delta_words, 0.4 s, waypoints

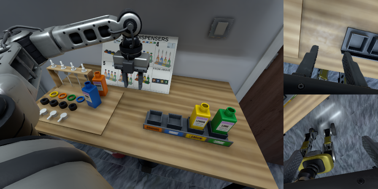R 331 26 5, 0 100 0, 80 0 -60, 110. L -32 288 375, 0 100 0, 97 0 -24, 45. Base. Head 37 42. Camera 470, 0 67 74, 100 0 0

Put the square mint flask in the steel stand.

R right 0 tipaway 0 L left 144 down 2 away 43 tipaway 0 B500500500 E499499
